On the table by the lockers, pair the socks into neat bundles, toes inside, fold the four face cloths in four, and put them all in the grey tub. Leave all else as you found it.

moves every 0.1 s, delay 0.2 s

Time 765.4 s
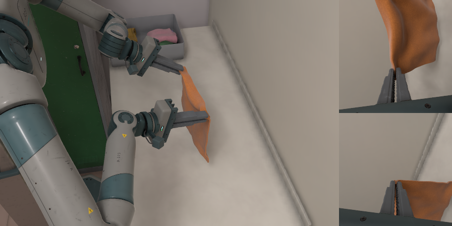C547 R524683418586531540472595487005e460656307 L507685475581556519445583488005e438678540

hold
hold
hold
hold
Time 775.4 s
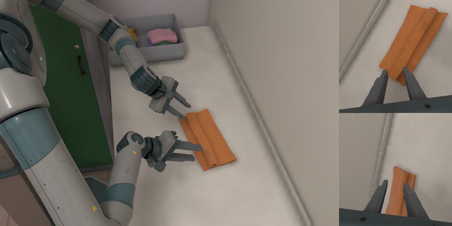C547 R520731418577556530448583480041e456671317 L513733469554582518460544420039e440680534

L502492493486480506500e518483497
L501494495490485504500e513487498
L499495496494491503500e508492499
L499497498e505495499
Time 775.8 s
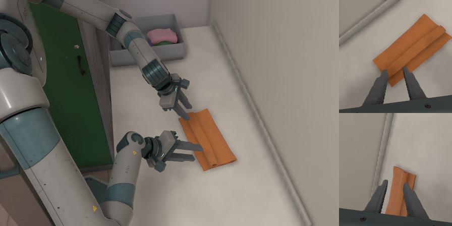C547 R520731418577556530448583480041e456671317 L515731466541590513484521404039e449672533

hold
hold
hold
R502497496499502503500e508493500 L505501498498496500512
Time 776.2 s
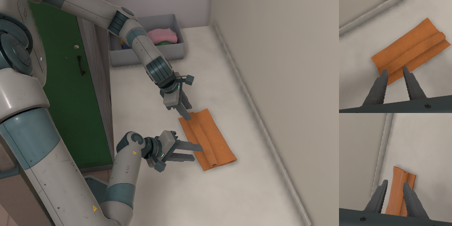C547 R520731418577556530448583480041e456671317 L515731465539591512489518402039e450671532

R506495490498504506500 L512503495496492500534
R512493483496505511500 L520506492494488501500
R516492478494505515500 L526509489493485501519
R517492478493504516500 L528512488492484501500
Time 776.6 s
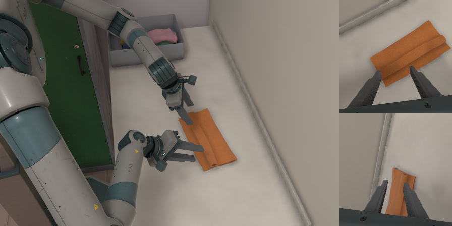C547 R522730415575561527442579480041e459668316 L518732463537592512496514401073e451671529

R516492480493502516500 L528513489492483501513
R515493484491498514500 L526514490493484501500
R516493487489494512500 L525515491494485501513
R516495490487489510500 L523516491495486501500
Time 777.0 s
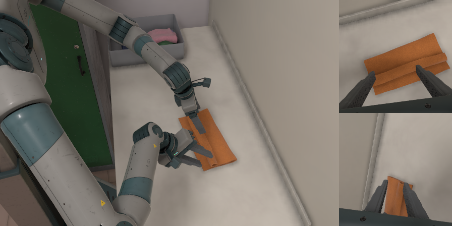C547 R527728409565574520430568477041e465661314 L527736460533594511513507401106e452672522

R516496491486486509500 L520518493495488501507
R515496494487484509500 L515518494496491500500
R514496497487484508505 L511518497
R514497500488484508500 L506518499
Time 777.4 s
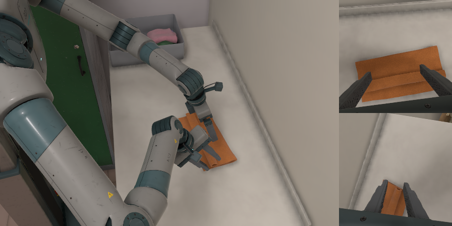C547 R533727404552584516427553457041e474651315 L535742456529595510529501404126e455672509

R513498502489484507503 L504518500
R513498502490486506500 L502517500500500500500
R511499502491487505500 L501515500
R509498502493489504500 L500511500
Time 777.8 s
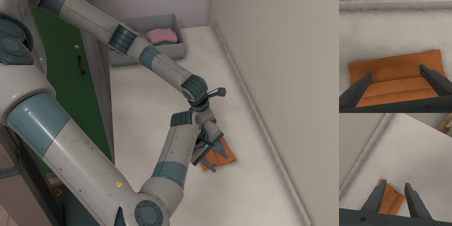C547 R537726404542590513431541440049e479648317 L537748456529595510531500405126e454673506

R506498503495491503500 L499508500
L499505501
hold
hold
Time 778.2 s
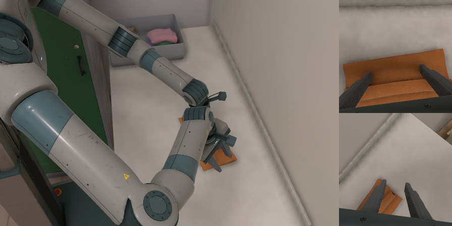C547 R541726405536593511438533429049e484645321 L538752455529595510531500405126e454674504

hold
L492499499e500500502
L487499497e498503505
L482499495e495505506
L481499494
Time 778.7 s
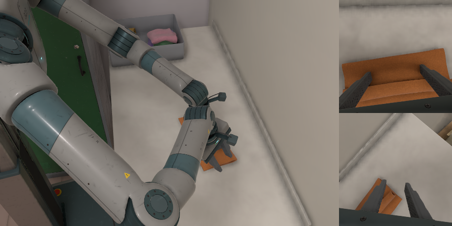C547 R541726405536593511438532428049e484645321 L537753455529595510531500405126e454674504

L480499494
L481499495
L481499495
L481499495
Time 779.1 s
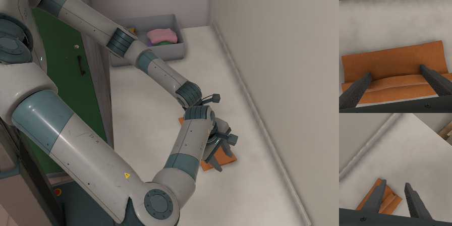C547 R541726405536593511438533428049e484645321 L532753454529595510531500405126e452676506

L486499496
L492499498
hold
hold
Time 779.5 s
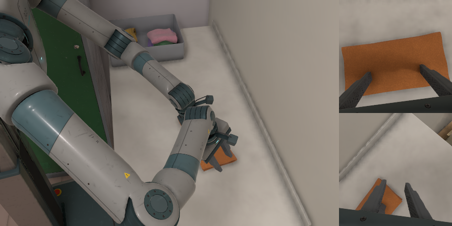C547 R541726405536593511438532428049e484645321 L526753452529595510531500405126e449679508

hold
hold
L495499499
L490499497
L487499496
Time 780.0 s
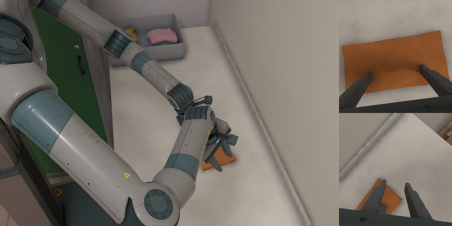C547 R541726405536593511438532428049e484645321 L525753452529595510531500405126e449679508

L486499496
L486499496
L487499497
L490499498
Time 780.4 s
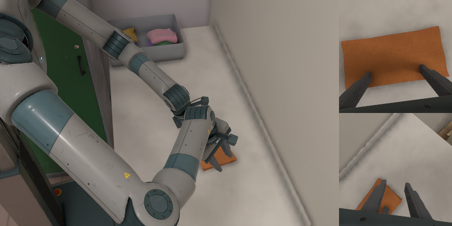C547 R541726405536593511438532428049e484645321 L522753450529595510531500405126e447680509

hold
hold
hold
hold
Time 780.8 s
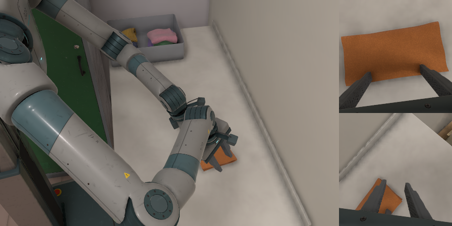C547 R541726405536593511438532428049e484645321 L519753450529595510531500405126e446682509

R500500504498497501503 L499498500500500500497
R502501509496494503506 L499497500500500500494
R505502516494489505500 L499495501
R507504522493485507500 L499495501500500500496
R507505525492483507500 L499495502
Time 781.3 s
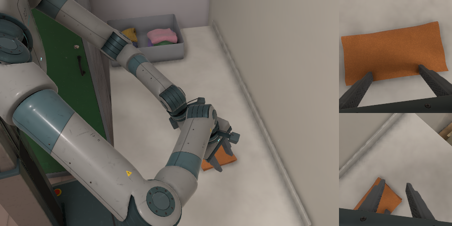C547 R542726406534594510441530425055e485645323 L519753450529595510531500405120e446682509

R506505528492482507505 L498495502500500500496
R505505529492481507500 L498495502
R504506530493481507500 L498495501500500500493
R504506531494480506500 L498495501
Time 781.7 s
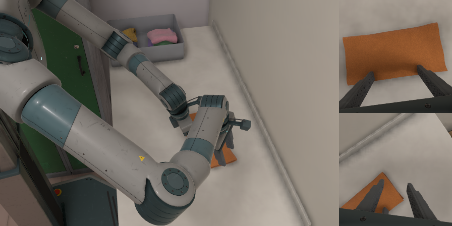C547 R545729415523597507456516412060e494645336 L519751450529595510531500405112e446681510

R504506532494480506505 L499496501499500500493
R503507533494479506500 L499496502
R502507535495479506500 L499497503499499501492
R501508537496479506500 L499497503
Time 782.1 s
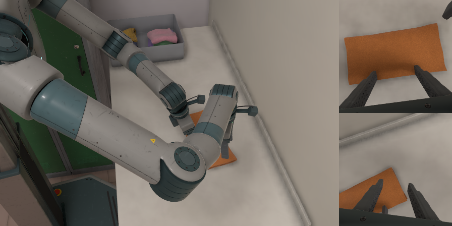C547 R547731424515599505474508404065e498645345 L519750450529595509531500405098e446681510

R500509537496479506505 L499497503500499502493e505495501
R498510538496479505500e509502550
R495512538497480505500e507502550 L499498502500500502494
R491514539497481505500 L499499502499500501500
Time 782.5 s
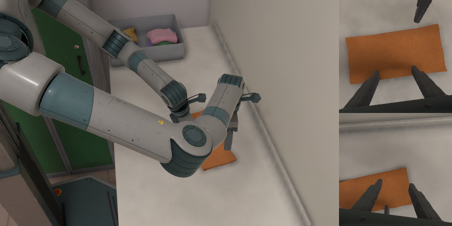C547 R548735436506600502498502400070e503646360 L519750451527596509532500405083e446681511

R487517541498482504500 L499499502499500501495
R482521542498483504500 L500501501
R480526539499485504500 L501502501
R483528529499490503500 L501505501
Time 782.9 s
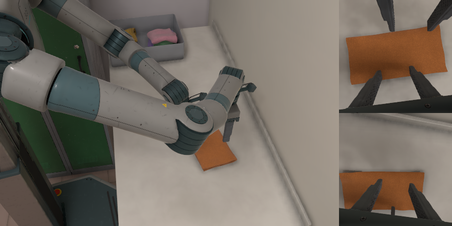C547 R546740449500600500520500402070e505647376 L519749451526596509532500405071e447680511

R487529516500494501500 L502507502
R491527506 L502508501
R494522501 L502508501
R496513500500500500500
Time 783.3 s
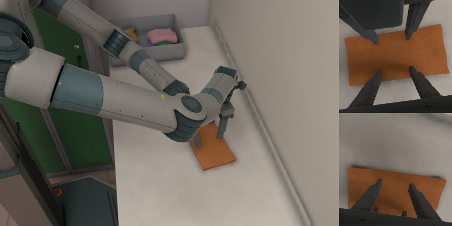C547 R541751458496600499532500405070e502654390 L520752452526596509532500405071e447680510

R497506500
L499500500500500499497
L499500501500500499496
hold
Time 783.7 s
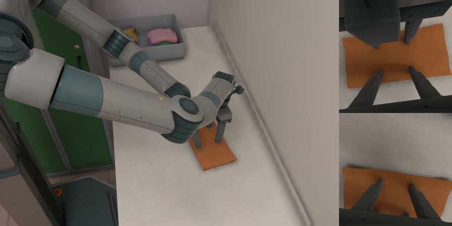C547 R540754458496600499532500405070e501655391 L521753452526596509532500405071e447680510

L499499501500500500500
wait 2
L499499500500500500503
hold
R499499500 L499499500500500500497
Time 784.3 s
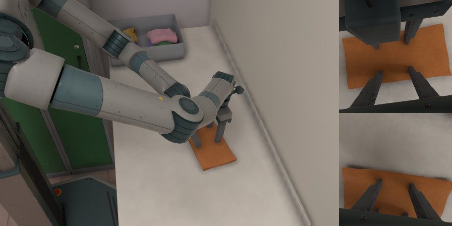C547 R540754458496600499532500405070e501656391 L521754452526596509532500405068e447680510

hold
hold
hold
hold
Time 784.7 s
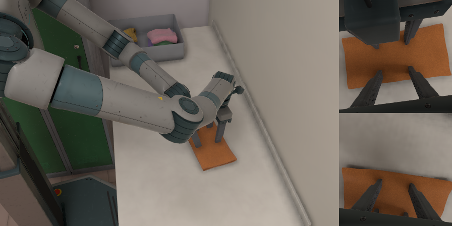C547 R540754458496600499532500405070e501656391 L521753452526596509532500405067e447680510

R499500500
R499501500 L499501501500500500503
R499502500
R498502500 L499501501
R499502500500500500491 L499501501500500500493
hold
L500501500
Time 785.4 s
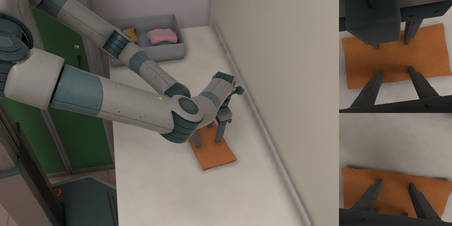C547 R540755458496600499531500405070e501656391 L521754452526596509532500405068e447680510

R498502500 L500501500
R498502500500500499490 L500501500500500500490
L500501501
L499501501
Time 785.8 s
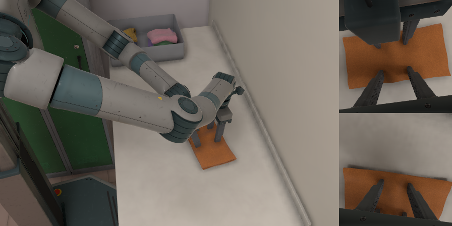C547 R540755458496600499531500405061e501656392 L521754452526596509532500405061e447680509

hold
R498502499500500501490 L499502501500500499490
hold
R498503499
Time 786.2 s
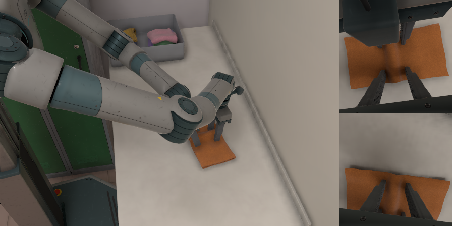C547 R540755458497600499531500405041e501656391 L521754452526596509532500405041e447680509

hold
R498502499500500500492 L499501501500500500491
L499502501
R498502499500500500497
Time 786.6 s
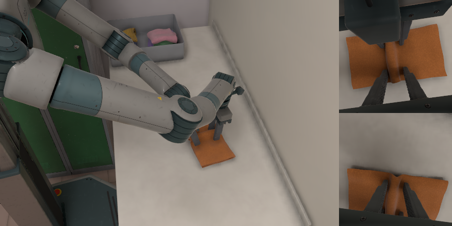C547 R540755458496600499531500405041e501656392 L521754452526596509532500405041e447681509

hold
R498502500500500500492 L499502501500500500490
hold
hold
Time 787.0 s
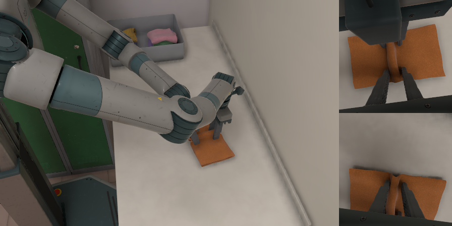C547 R540755458496600499531500405031e501656391 L521754452526596509532500405032e447681509

hold
R499503499499500500490 L499502501500500500490
hold
R499502499
hold
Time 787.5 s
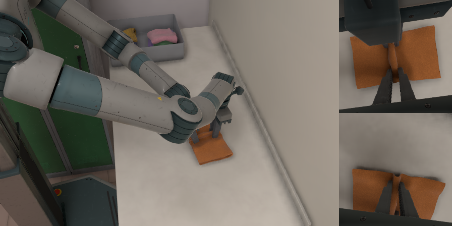C547 R540755458496600499531500405017e501656391 L521754452527596509532500405016e447681509

R499502499500500500492 L499503501500500501492
R499502499500500500492 L499502501500500501492
R499502499500500500493 L499502501500500500493
R499503499500500500493 L499502501500500500493
